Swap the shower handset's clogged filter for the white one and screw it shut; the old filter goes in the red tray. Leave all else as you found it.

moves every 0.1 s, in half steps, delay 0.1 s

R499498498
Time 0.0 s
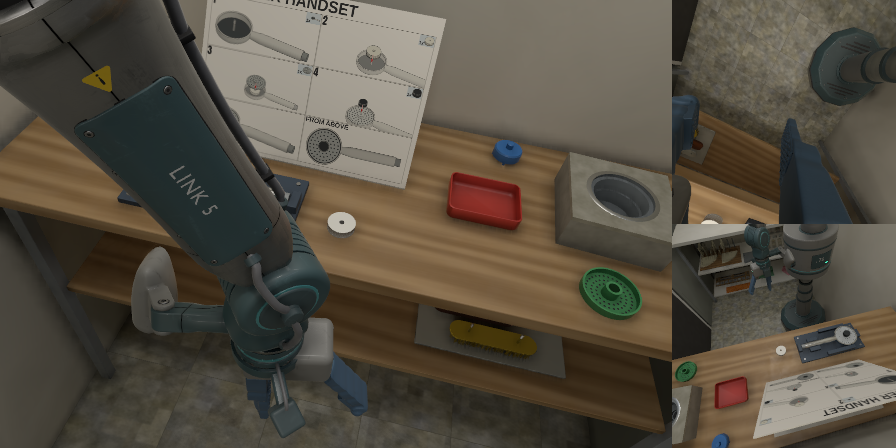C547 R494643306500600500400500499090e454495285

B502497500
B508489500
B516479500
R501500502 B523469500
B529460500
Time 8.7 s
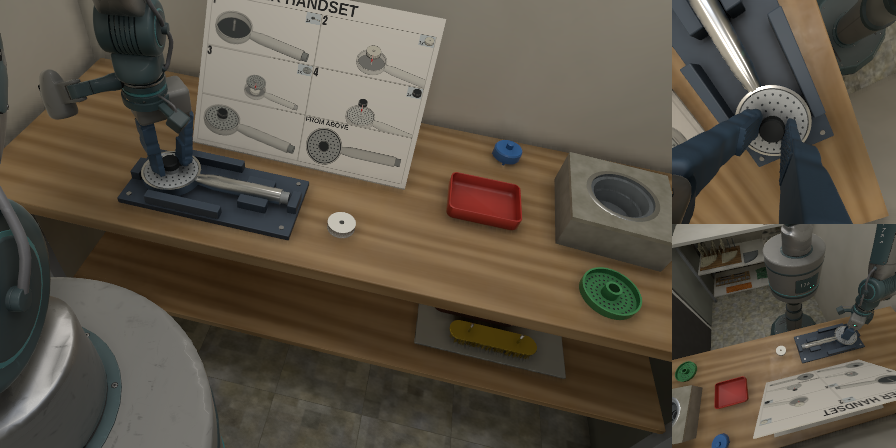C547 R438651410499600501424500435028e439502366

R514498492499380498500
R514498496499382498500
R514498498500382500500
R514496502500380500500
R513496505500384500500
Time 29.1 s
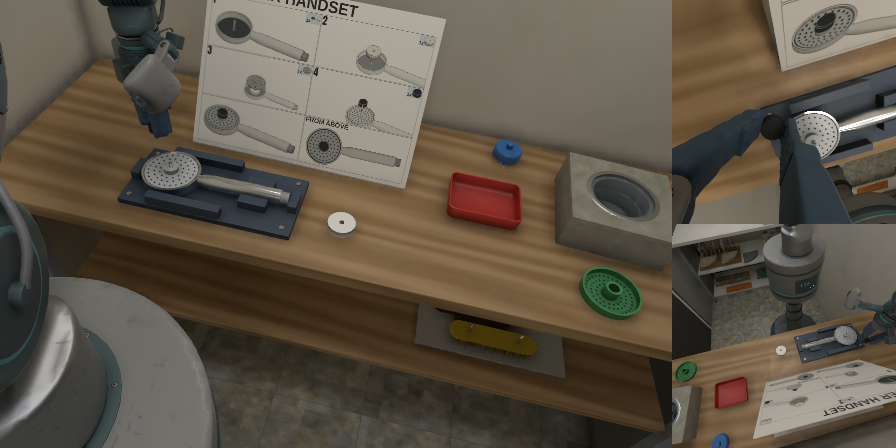C547 R434644429505600494568493427027e435507371

R463530568503518501500
R472546548503512501500
R487556524503508501500
R497556508
R502542499
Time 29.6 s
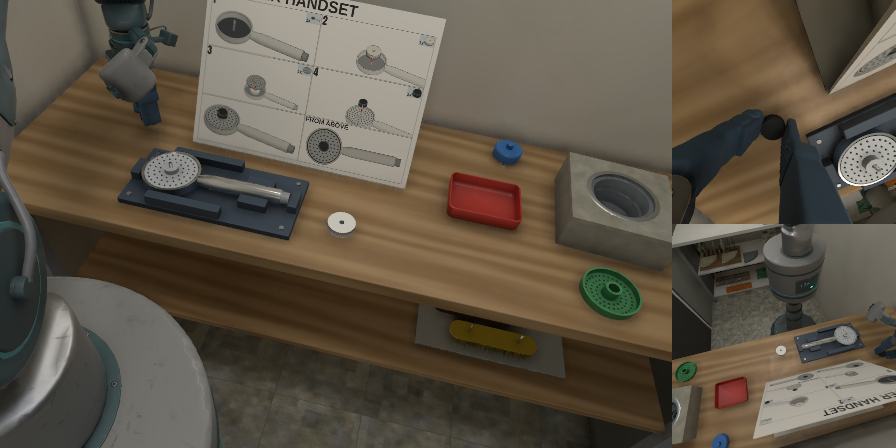C547 R425654445504600494557493418027e430523380

R503524497
R503510497
hold
hold
R501498497500500500511
hold
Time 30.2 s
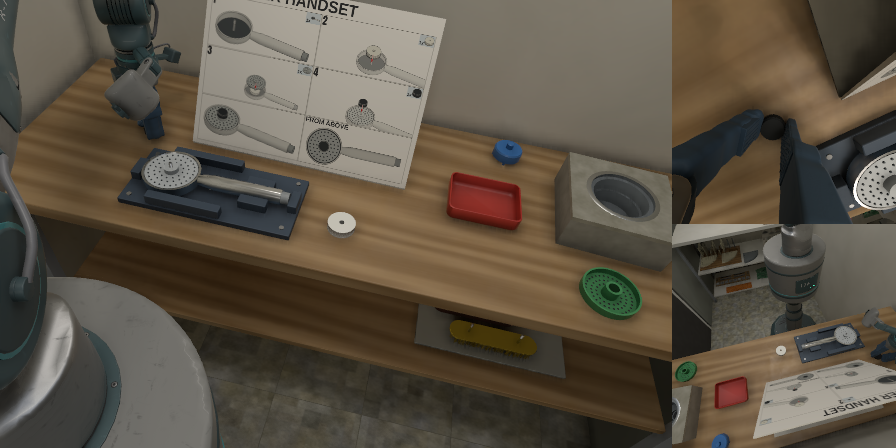C547 R425661445504600495556494418027e430528382

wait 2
R501498497
hold
R501496497
R502494495
R504480494
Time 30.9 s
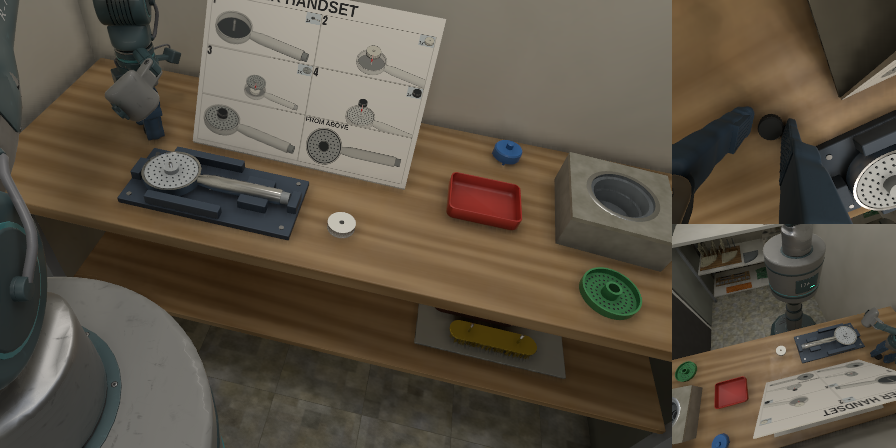C547 R425661445504600495556494418038e430528382

R503458497
R504440494
R508432483498504501500
R516438464497508499497
R528450441494514496500
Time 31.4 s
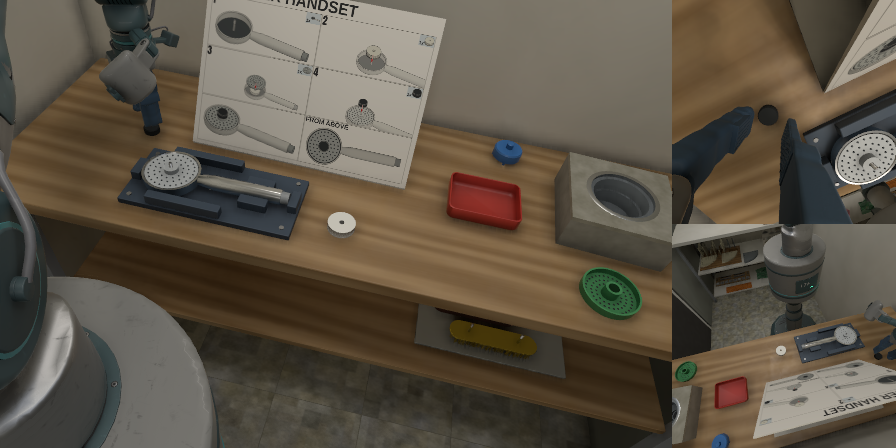C547 R426650443503600495556494417038e431519378

R537466422494520496500
R542484410492524497500
R544494403491526495500
R544498403489526496500
R538498414492522497500
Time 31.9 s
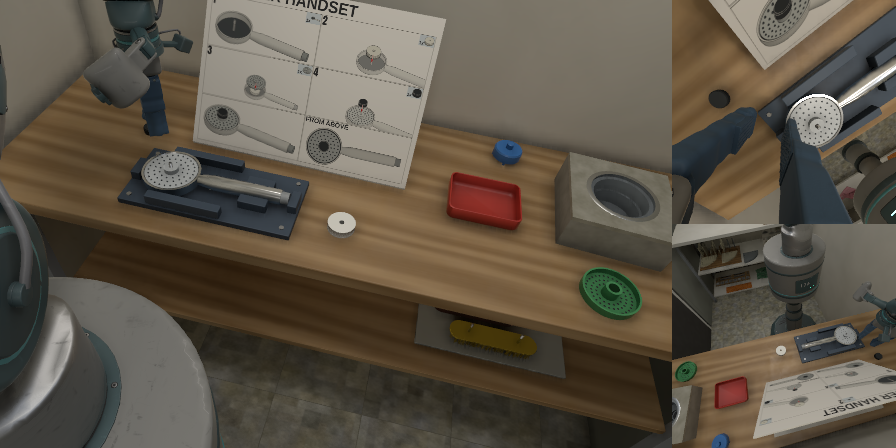C547 R436643423505599489539488409035e436505369

R531500433493518499500
R518498459495512498500
R508498483
hold
hold
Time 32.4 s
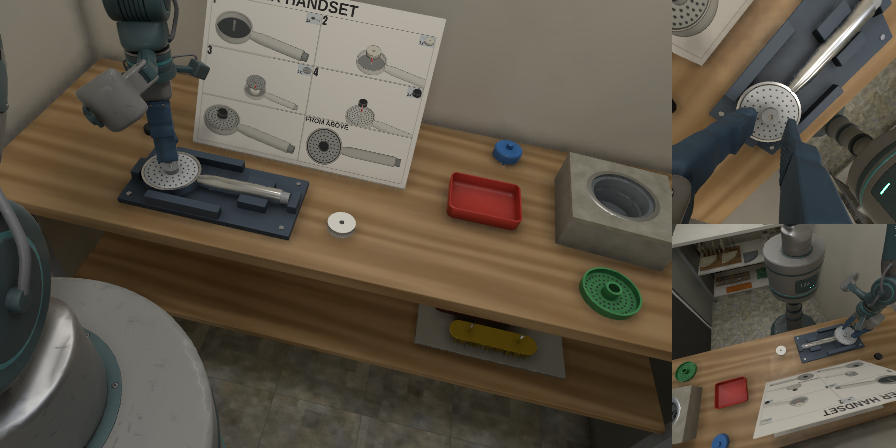C547 R442643408504599484526483405035e440500365

hold
R501514497
R501530497
R499536498
R499530498500500500494
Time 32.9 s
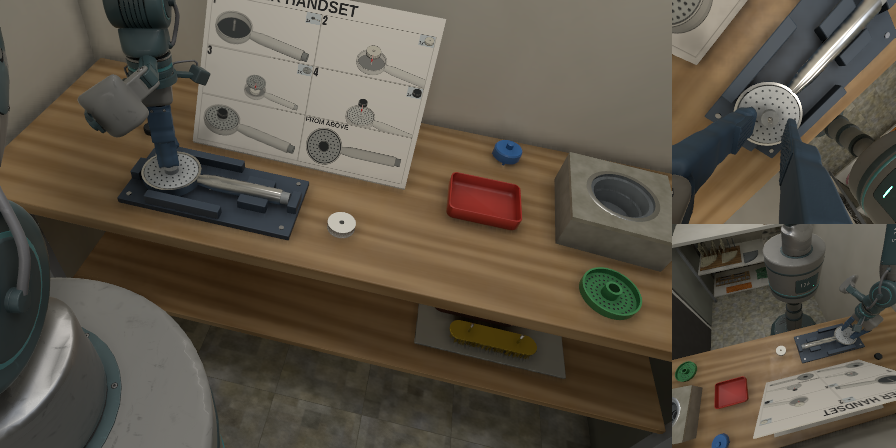C547 R442647408505598483526482405035e440503367

R498522501
R499514503
R499506503
hold
R499500498500500500485
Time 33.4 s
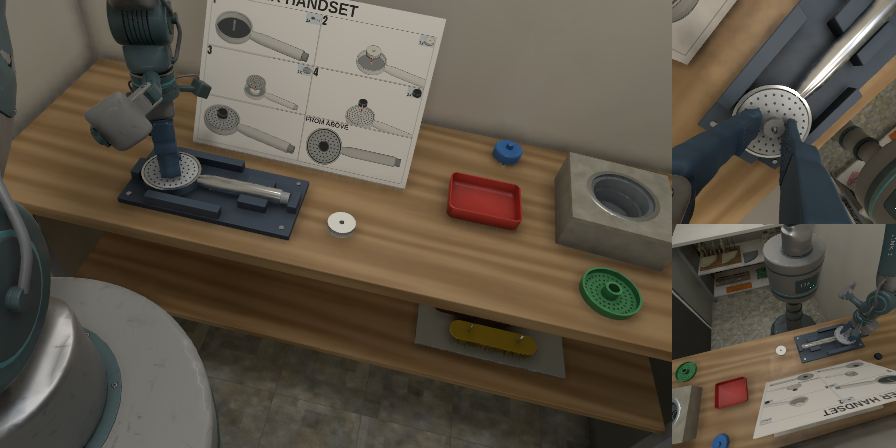C547 R442652409505598483526482405029e440507371

hold
hold
hold
hold
R501498497500500500490
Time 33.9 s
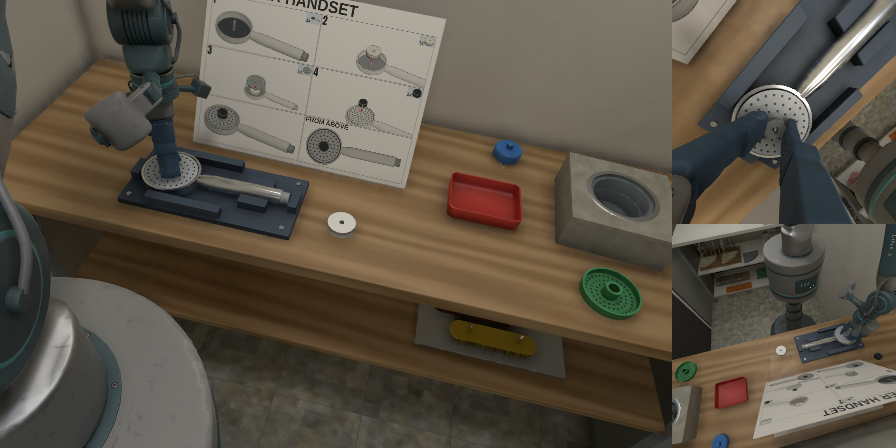C547 R442652409505598483526482405022e440507371

hold
hold
R499480498
R499460498
R496450500
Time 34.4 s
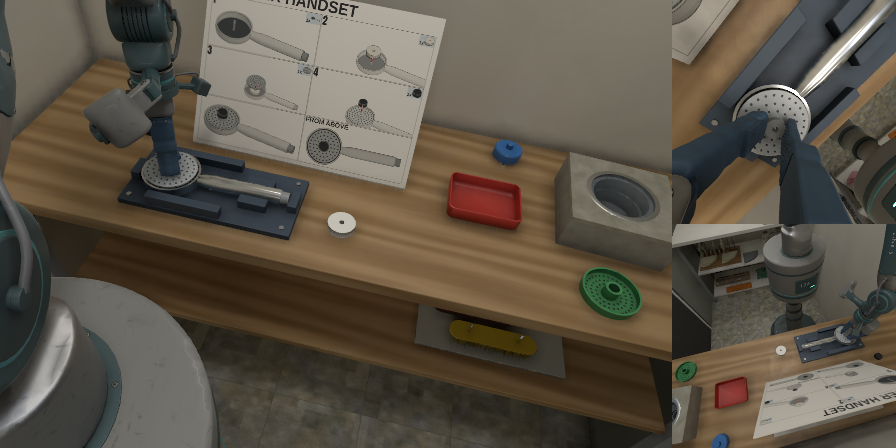C547 R442650409505598483526482405021e440506370

R487454500500502500500
R465468505500508500500
R445482510500514500500
R421496514500518500500
R405504517501522502500
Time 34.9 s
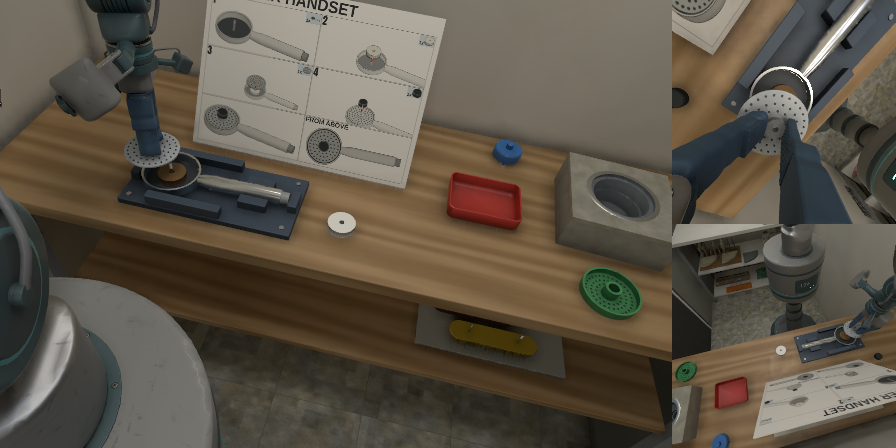C547 R433642411504598483519482403021e436501366

R396510519501524502500
R401516519501522502500
R421534514501518502500
R447550509501512502500
R474560505
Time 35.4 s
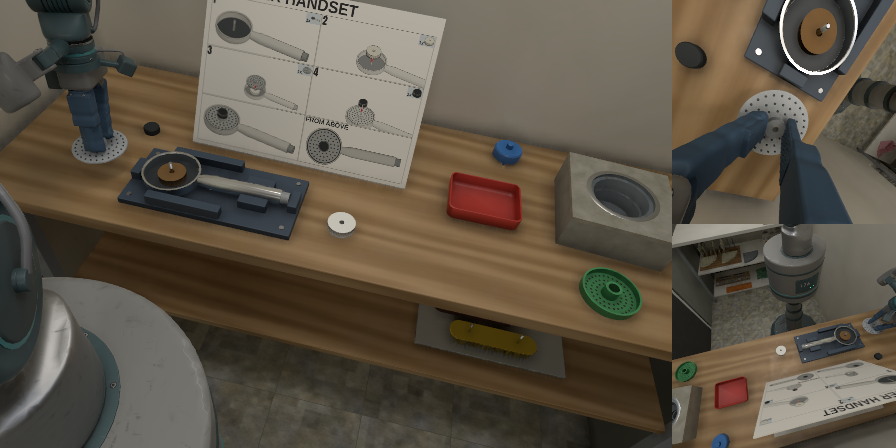C547 R409648415501598482500482402021e423508369

R494560501
R502546499
R503526497
R503508497
hold
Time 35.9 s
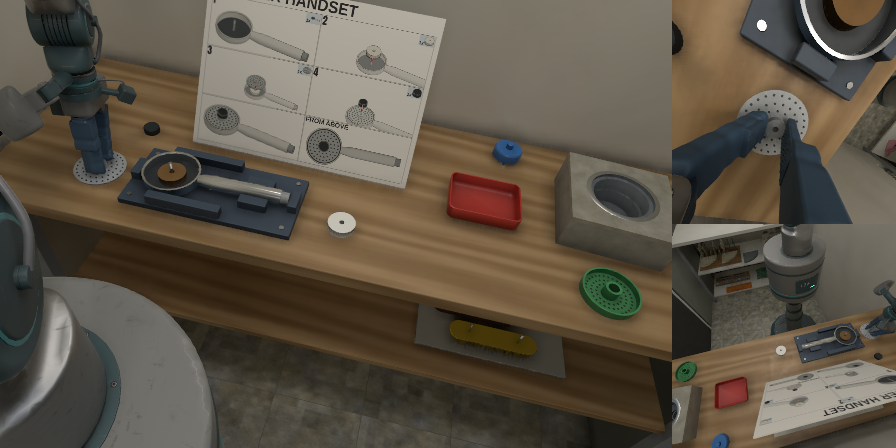C547 R407660416500598482499482402021e420518375

hold
R502500499500502500510
R502500499500502500507
hold
hold
hold
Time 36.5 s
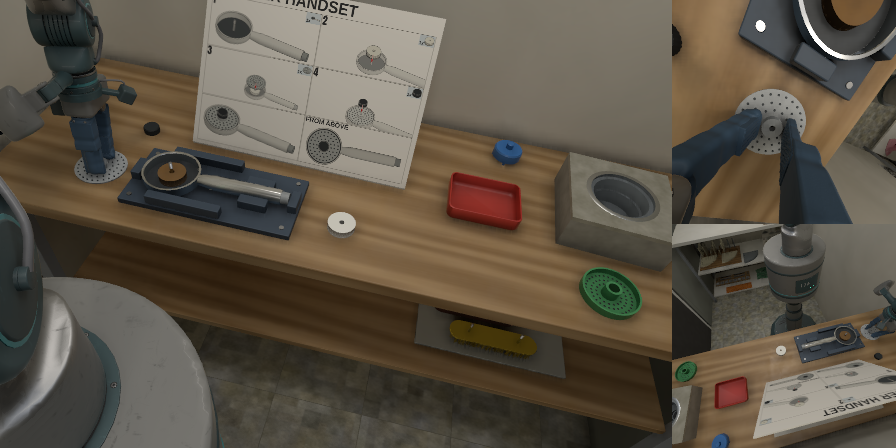C547 R407660416500598482498482402031e420518375

R500496496
R501490493
R502470495
R505448496
R511436495501500497500
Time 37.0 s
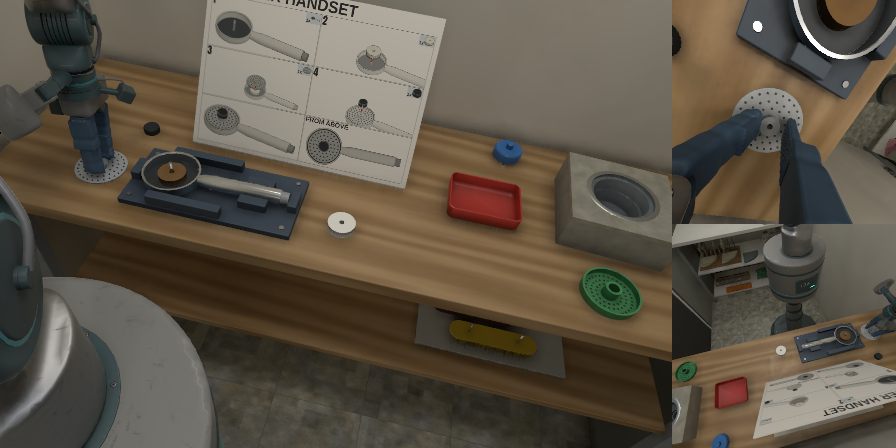C547 R407658416500598482498482402029e420516374

R524436491502502490523
R546444485502506481500
R569458477504510474500
R586478472502512466500
R594492470502514462500
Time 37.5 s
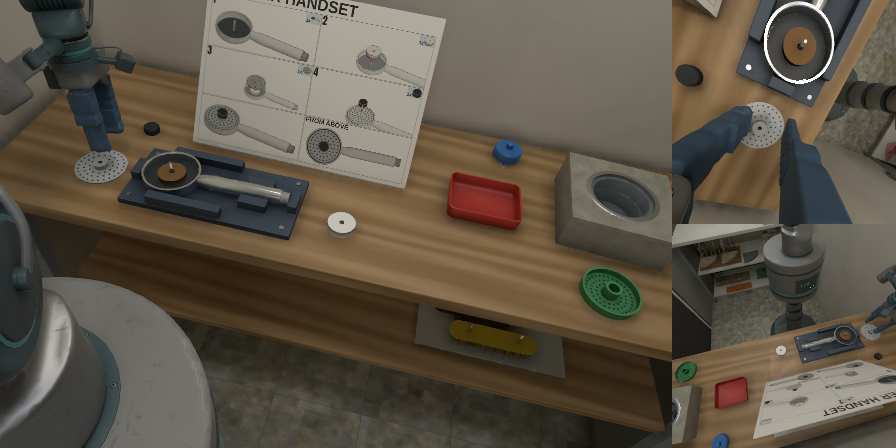C547 R416643413511598484492485401051e423504366

R595500472501512460500
R591502474500512462500
R575502477499508470500
R552500483501506478500
R528500489500502487500
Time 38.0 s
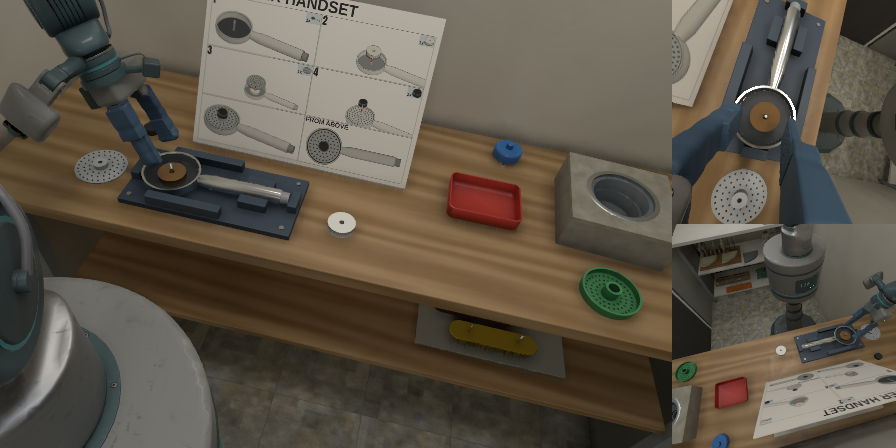C547 R439643406539591483477491403052e424504367

hold
R501498497499500498500
hold
R501502497
R501518497
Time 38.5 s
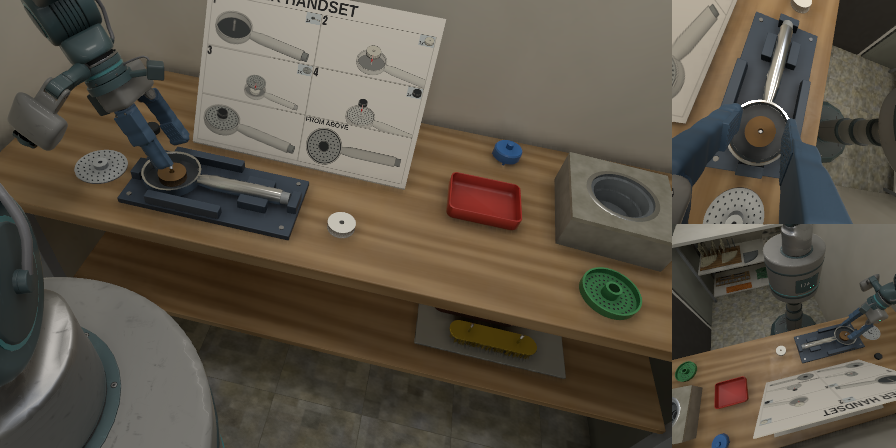C547 R442643405544588482476492403052e424505368

R501536497
R502540499
R502536499
R501526497
R501518497500500500495
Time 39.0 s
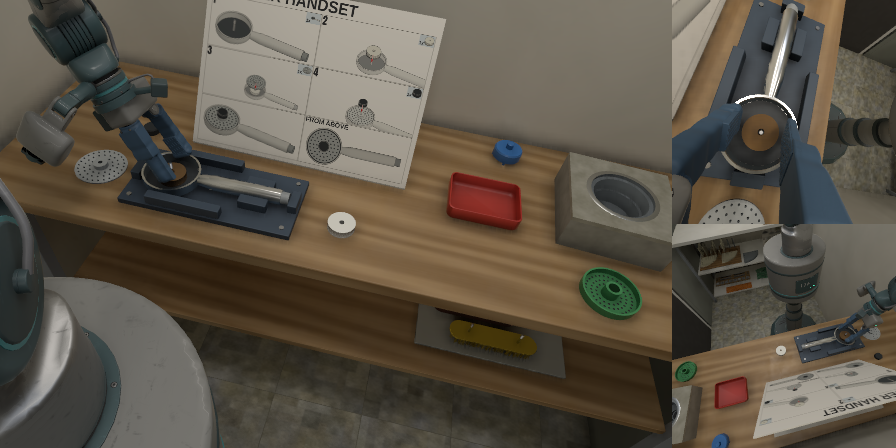C547 R442652405544588482476492403052e423511372

R501508502
R502502504
hold
R502500499
R502500499501500502490
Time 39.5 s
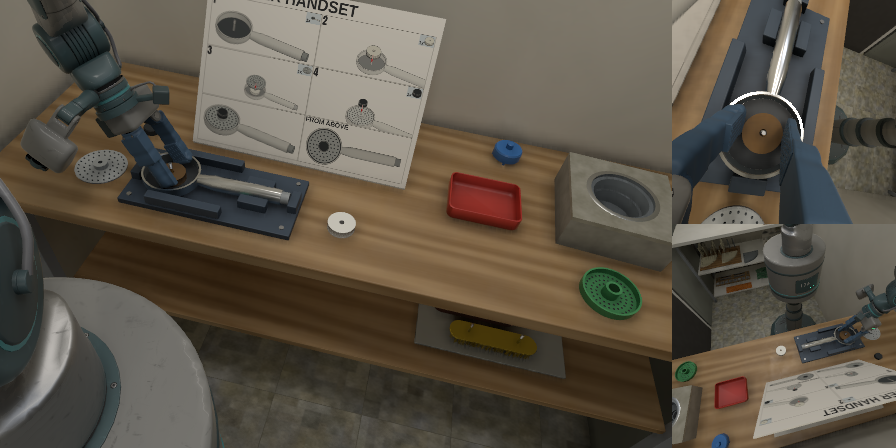C547 R442654405544588482476492403047e423514373

hold
R502500499500500500500
hold
R501500497
hold
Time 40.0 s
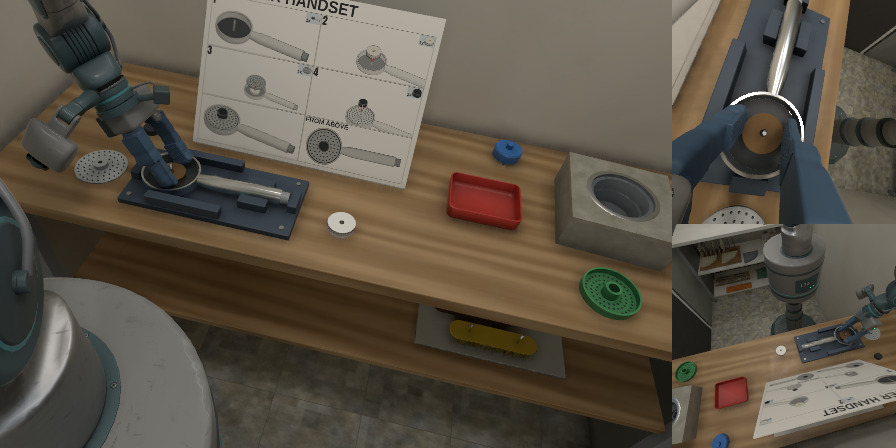C547 R442654406544588482476492403046e423514373

hold
R501480497
R501458497
R501442497
R505440497
R514446498
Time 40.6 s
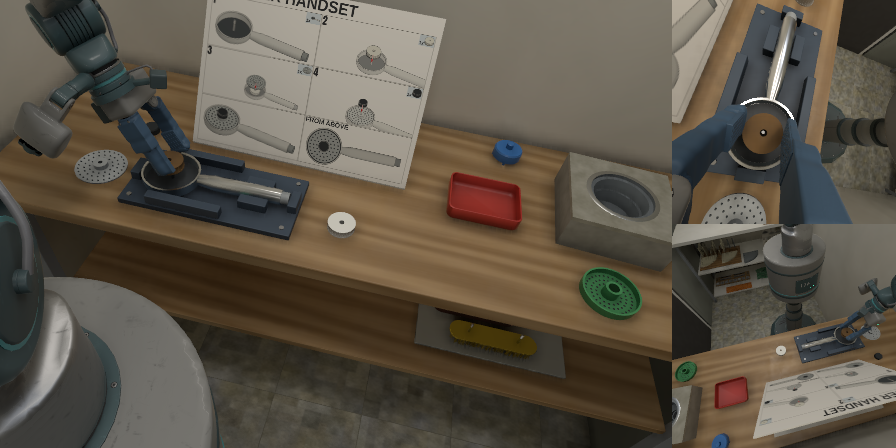C547 R442646406544588482476493403046e424508370

R531454495
R557466494
R578478493
R594490490
R601498489
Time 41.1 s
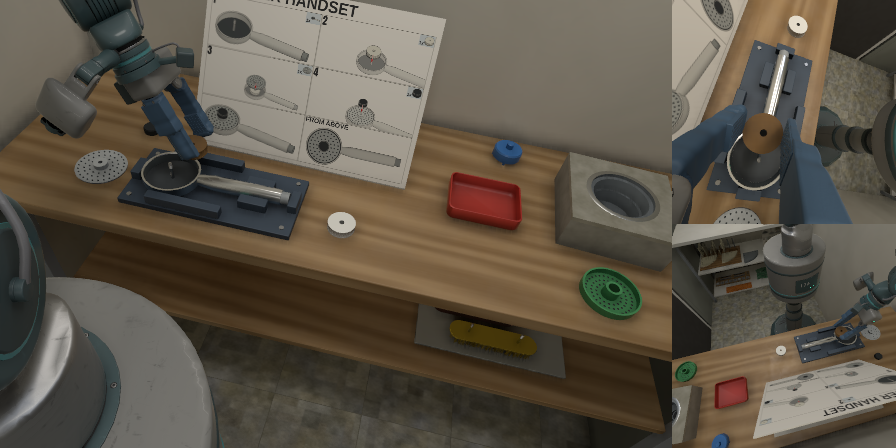C547 R456637404543588482476492403046e432500365

R603502490
R603504490
R603504490
R603504490
R601502491
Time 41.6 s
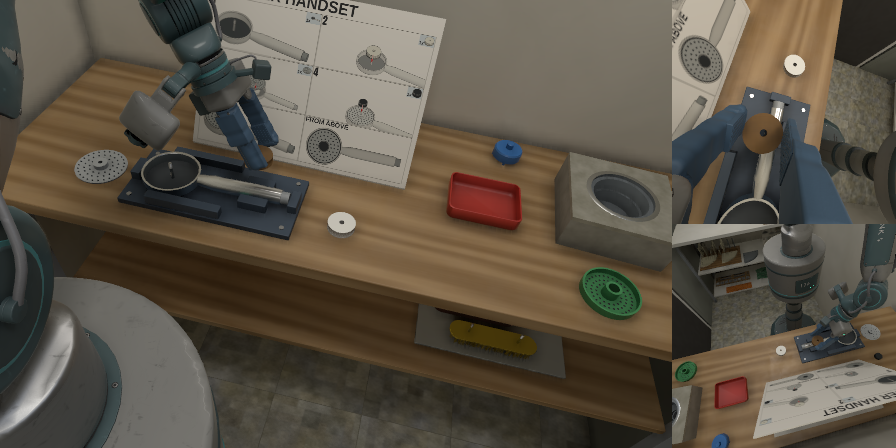C547 R484638402543588482475492403046e448500364

R601502491
R602504488
R601504491
R601502491
R601502491
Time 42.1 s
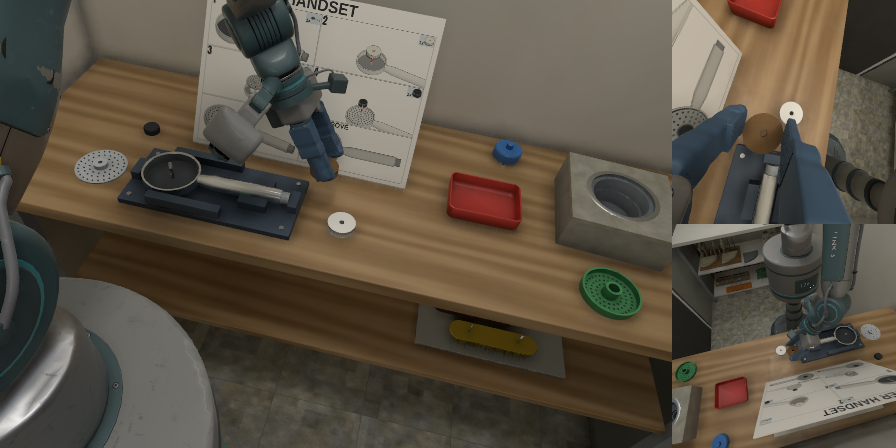C547 R511640400543588482475492403046e465502363

R601504491
R602504493
R601504495
R601502500
R601504504
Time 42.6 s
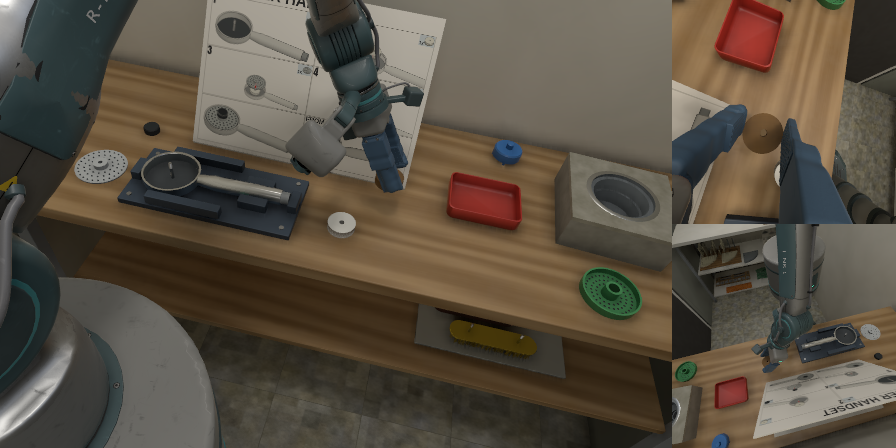C547 R539641398543588481475492403046e481507360

R603504508
R602506511
R600506516
R599506519
R594506518
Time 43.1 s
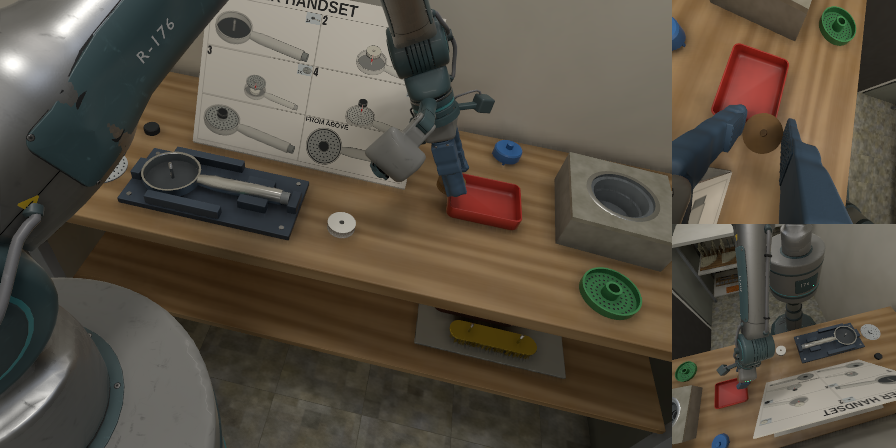C547 R567643401543588481475491403046e495518359

R577504513
R553502511
R525498506
hold
hold
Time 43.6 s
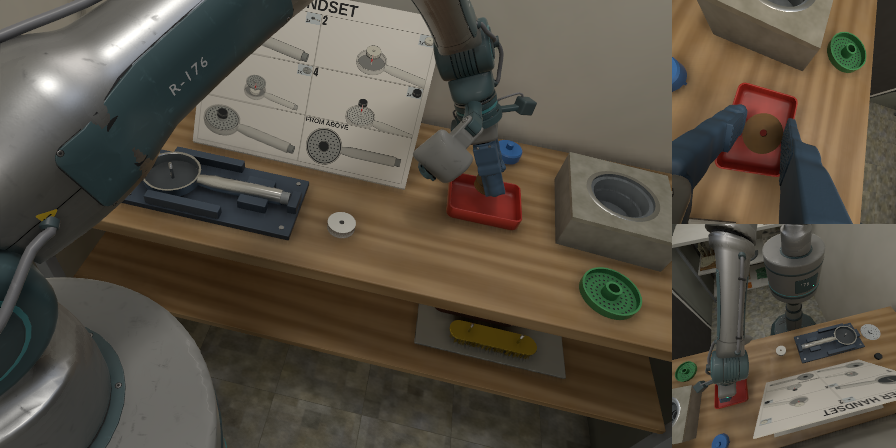C547 R582645404544588482475492403046e504529359

hold
R499498498
hold
R499508498
R501528497
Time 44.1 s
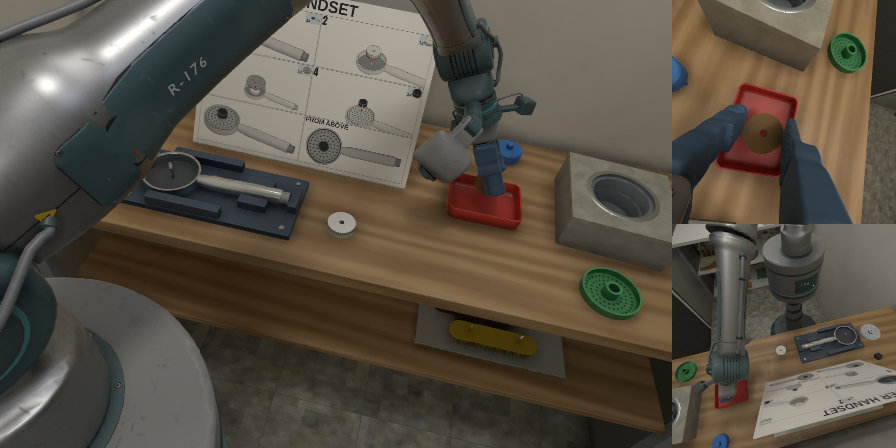C547 R582645404544588482476492403046e504529359

R501546497
R502548499
R499540498
R497526497
R497512497
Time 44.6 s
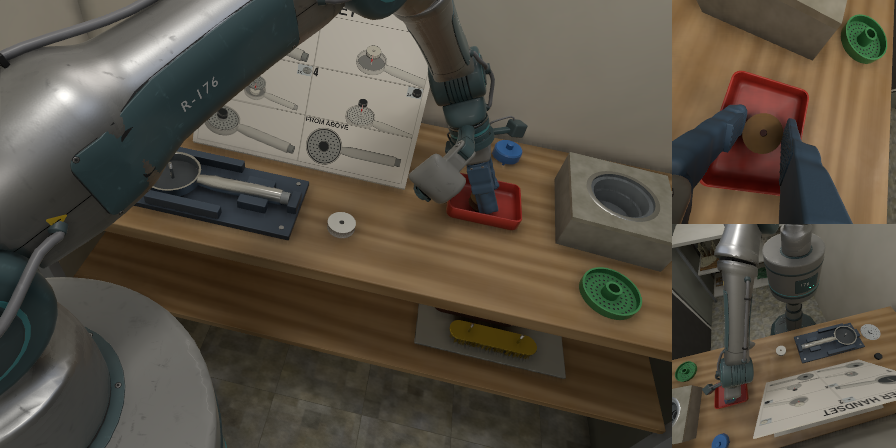C547 R583657404544588481475492403046e506537361

R497502499
hold
hold
R497502495501500502510
R497498493501500502507
R496480491
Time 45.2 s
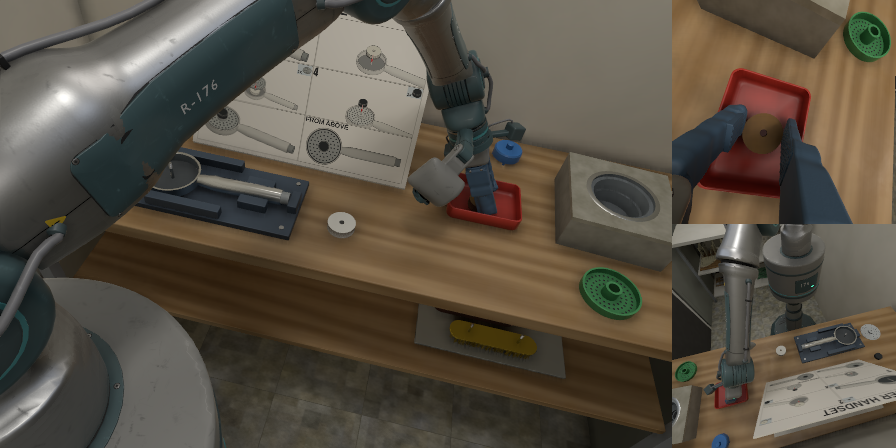C547 R583657404544588482476492403046e506538362

R497452495
R491434495
R483434492500500500504
R461448487
R436464481
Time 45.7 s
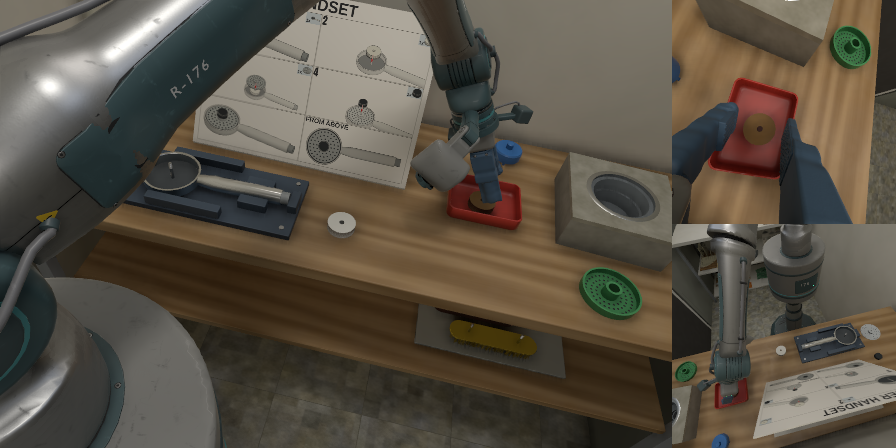C547 R581646402544588482476493403053e504529359

R417482477
R406498473
R403508470
R403510470
R403510470
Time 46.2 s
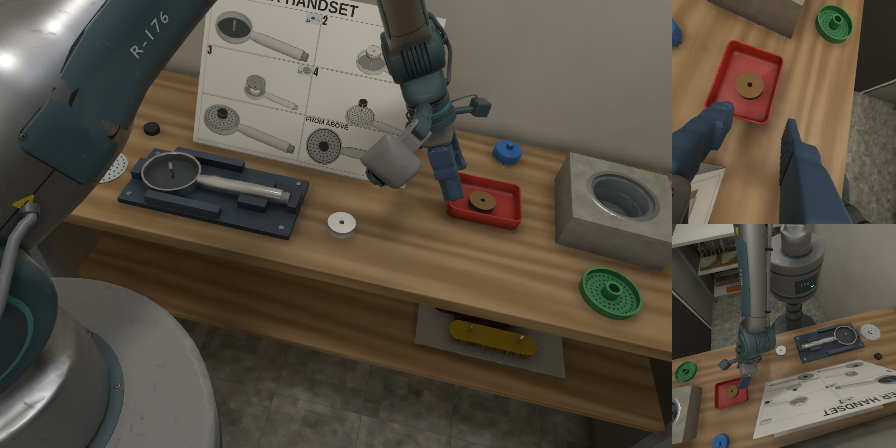C547 R560643397544588483476493403060e493514358

R403510470
R403508470
R403510470
R403510470
R408510472
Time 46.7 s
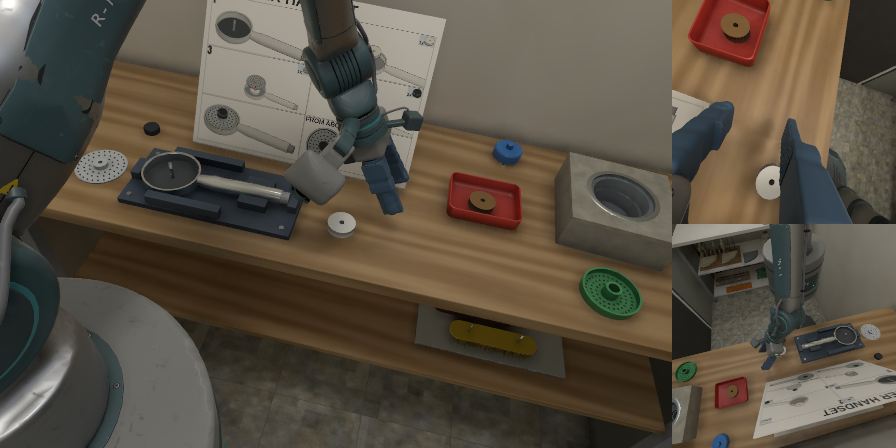C547 R534646389544588483476493403060e482507360

R426506477
R448504482
R473502488
hold
hold
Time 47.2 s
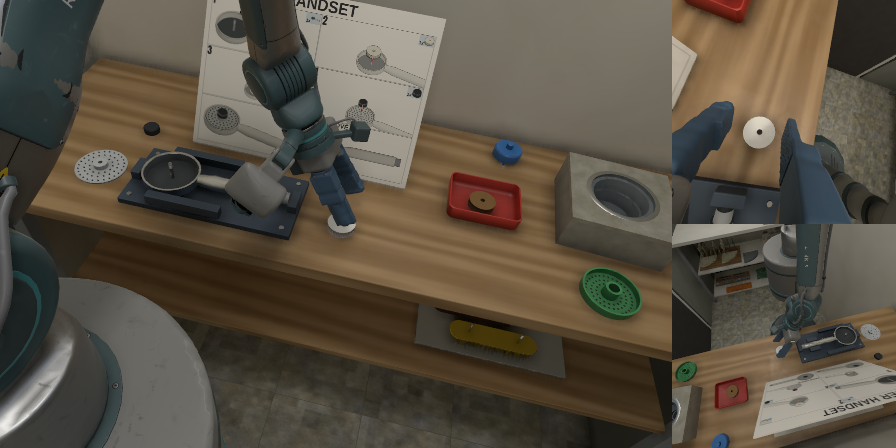C547 R518649385544588482476493403060e474504361

hold
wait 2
R497498499
hold
R497498497
hold
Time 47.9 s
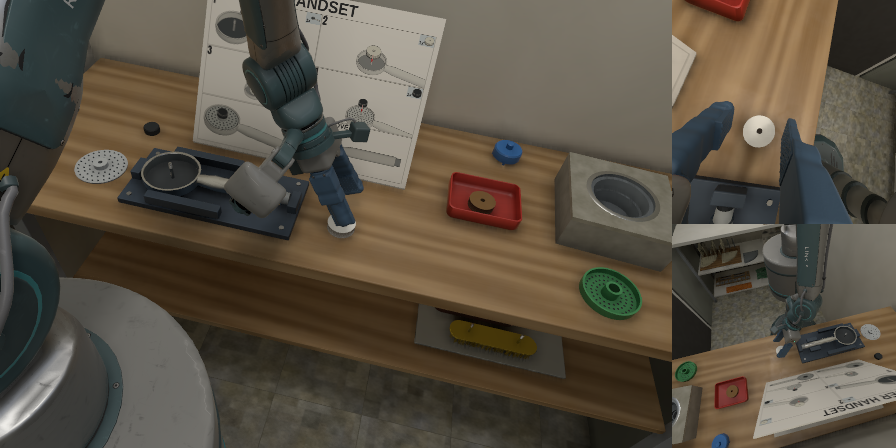C547 R517649385544588482476492403060e474504362

hold
hold
R499516498
R500534500
R500540500
R500532500500500500495
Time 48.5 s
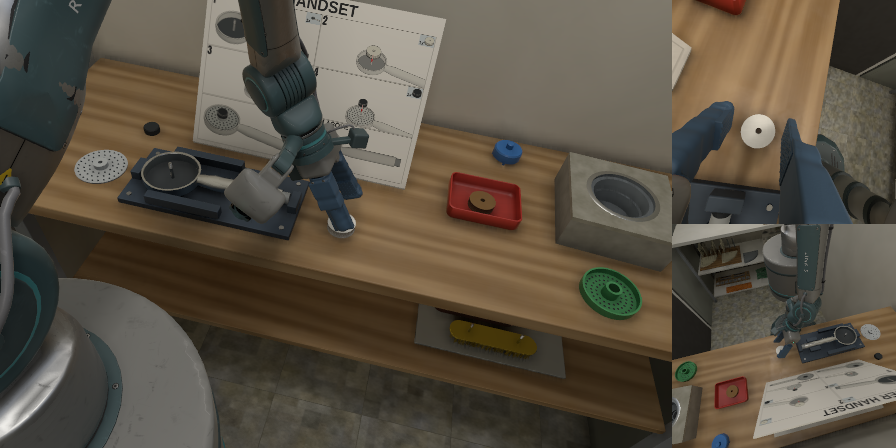C547 R518653384543588482476492403060e475507364

R499522503
R500512504
R500504504
hold
hold
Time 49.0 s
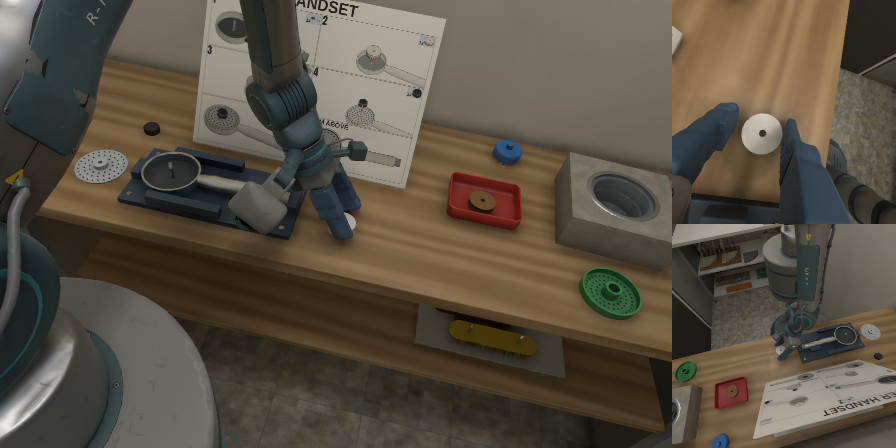C547 R518659386543588482476492403055e476513367

R497496499500500500483
hold
R499498498
hold
hold
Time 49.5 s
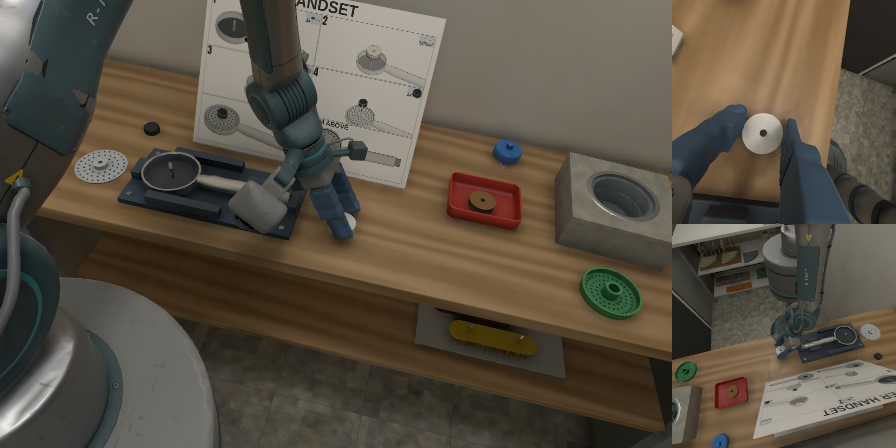C547 R518659386543588482476492403046e476513367

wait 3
R497470497
R495444498
R484426503
R468426506
R439442515499500498500
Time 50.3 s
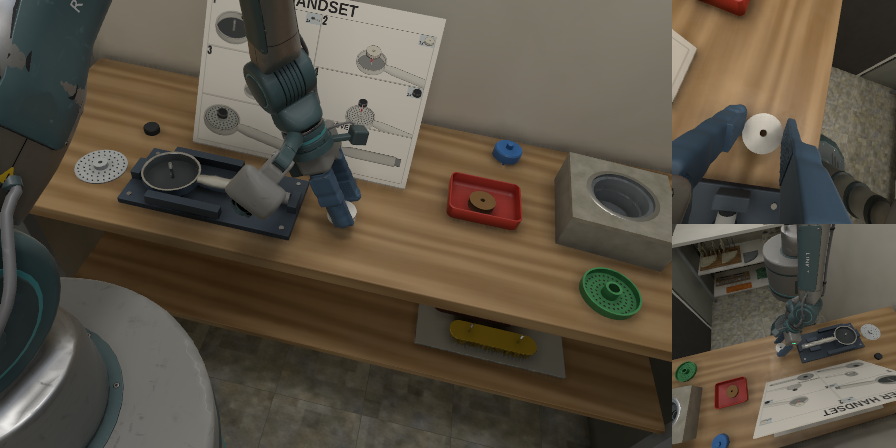C547 R517649386543588482476492403046e473505362

R413466520
R399486524
R395496526
R395502526
R394502524
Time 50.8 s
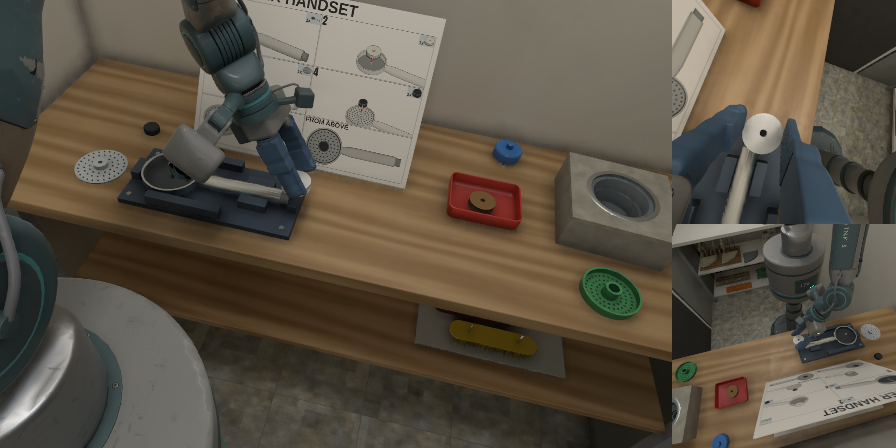C547 R495641392544588482476492403046e457499362

R395502526
R395504526
R395504526
R393504527
R395504526
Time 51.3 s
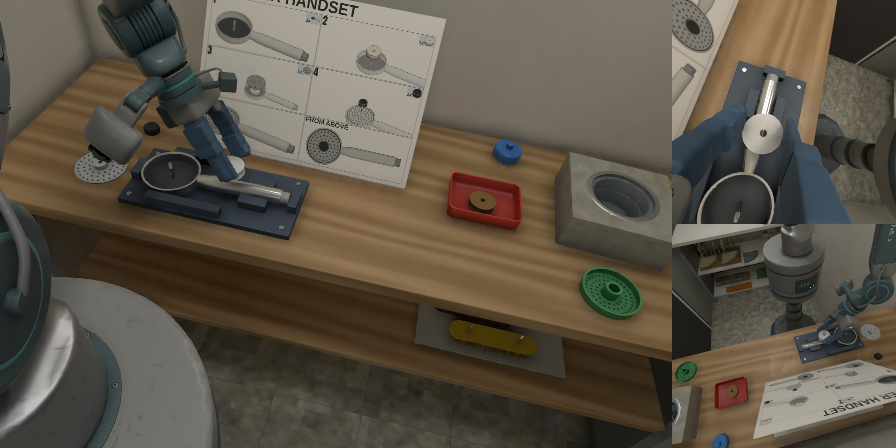C547 R467642399544588482476492403046e439501366

R401504524
R419502520
R442500513
R472500506
R492500502
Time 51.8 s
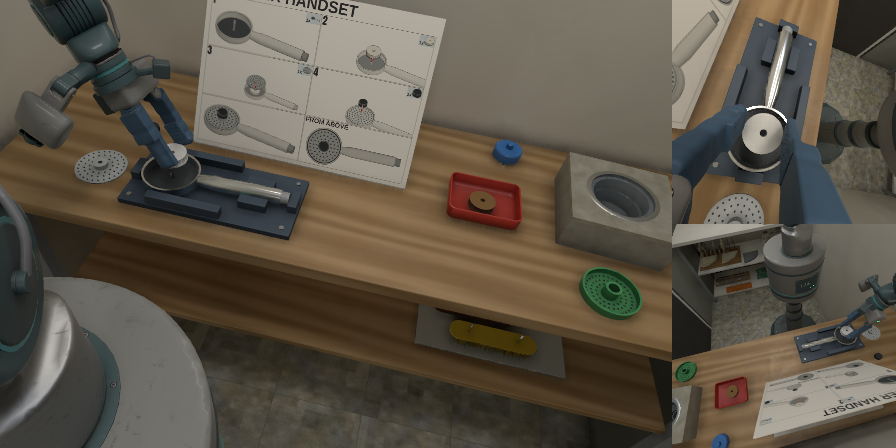C547 R443643405544588482476492403046e425505368

hold
hold
hold
hold
R504498498
hold
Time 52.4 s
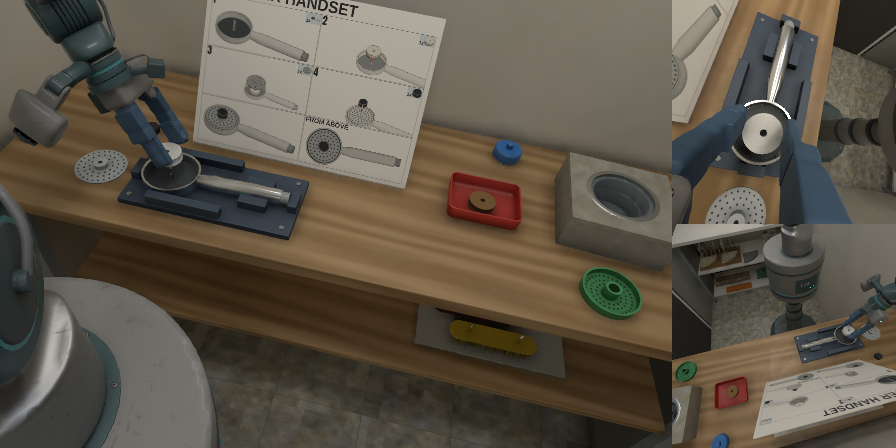C547 R442643406544588482476492403046e424505368

R504498498
hold
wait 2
R501506497
R500516496
R501522497
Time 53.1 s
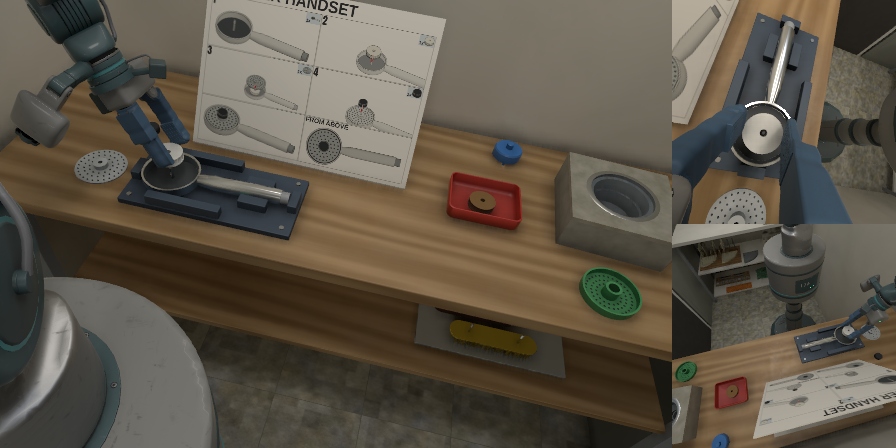C547 R443644406544588482476492403046e425506368

R499522498
R501528497
R501532497
R502530499
R502522499
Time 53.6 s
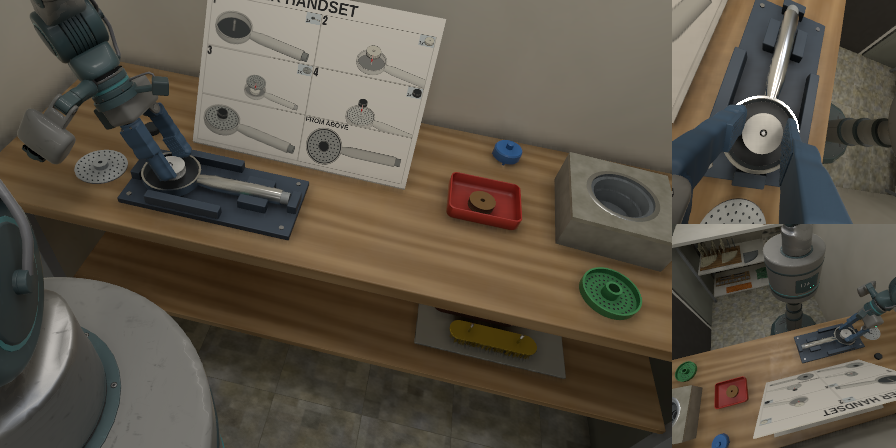C547 R443651405544588481476492403046e424511372

R501510497
hold
hold
R499500494500500500510
R498496492500500500505
R499478494
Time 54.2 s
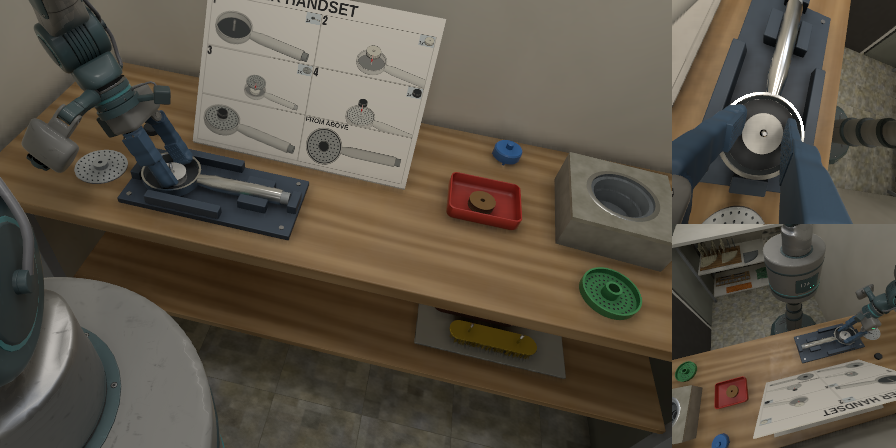C547 R443654406544588482476492403046e423513373

R498456496501500502500
R487446501501498506500
R470452507501496513484
R446476516499494522500
R425500523498492529500
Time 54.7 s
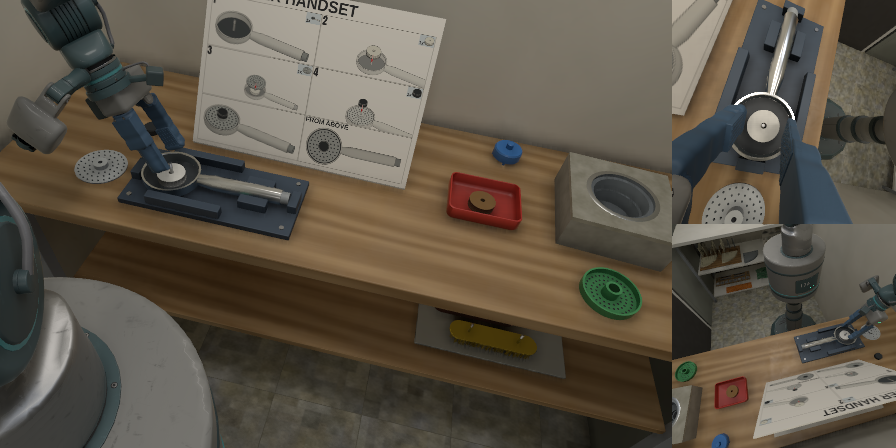C547 R439645406540590483478492403037e424506368

R416516528498490534500
R411522527499488536500
R412524525499488536500
R419522524497488537500
R436518518498490529500
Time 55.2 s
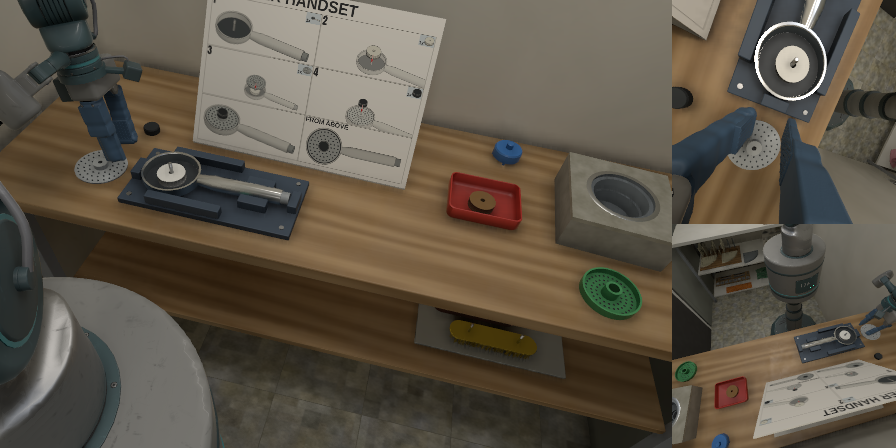C547 R417648413514598484491485402036e421508369

R457512516498494521500
R478506506499498512500
R494500501
hold
hold
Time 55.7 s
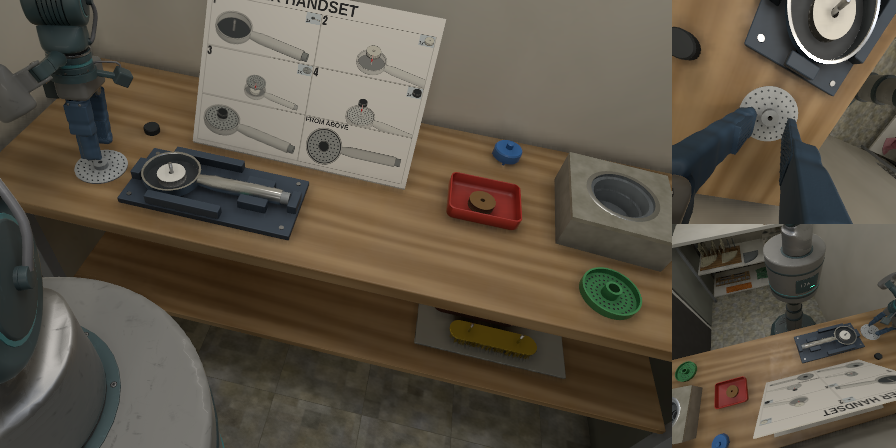C547 R407652416500598482498482402036e421512372

R502514499
R502528499
R501532497
R502528499500500500494
R502520499
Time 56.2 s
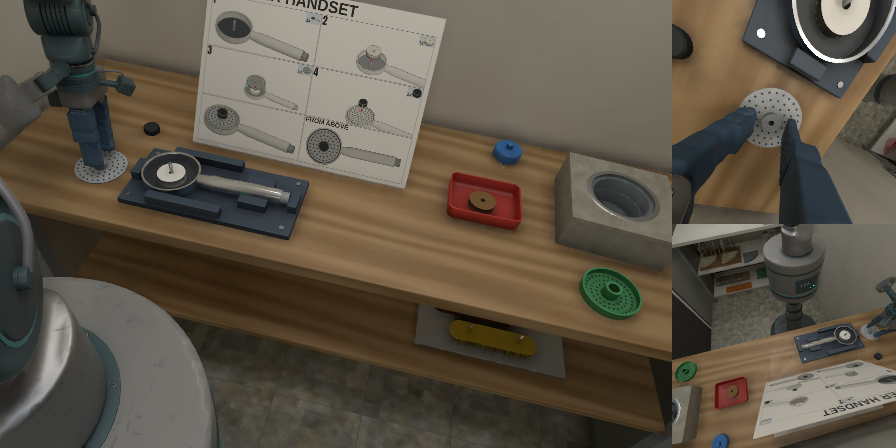C547 R407657416500598482498482402036e420515374

R502514504
hold
hold
R501500497502500499485
hold
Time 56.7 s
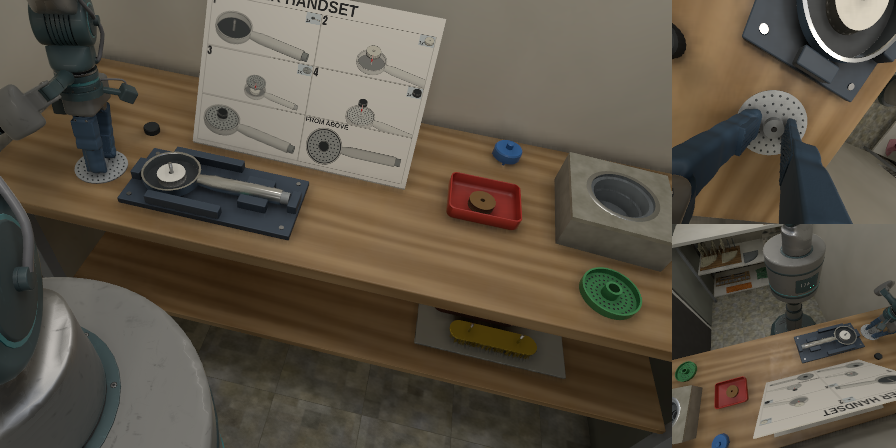C547 R407660417500598482498482402029e420518376

hold
hold
hold
R502500499501500502490
hold
hold
